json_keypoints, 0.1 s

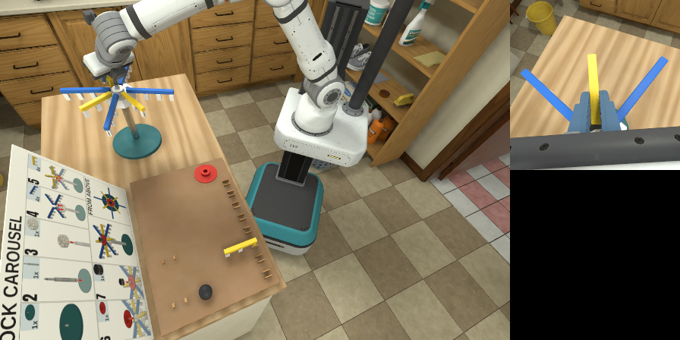R 353 -612 1120, -25 -59 -77, -92 39 0, 11. Base. Camera 892 -51 1605, -60 -10 -80, -28 96 9
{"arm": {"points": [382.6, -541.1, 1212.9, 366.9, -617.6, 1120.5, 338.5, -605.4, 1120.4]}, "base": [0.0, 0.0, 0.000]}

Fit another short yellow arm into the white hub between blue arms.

{"arm": {"points": [382.7, -541.1, 1206.2, 362.0, -615.5, 1113.8, 343.6, -607.6, 1113.8]}, "base": [0.3, 0.0, 0.000]}
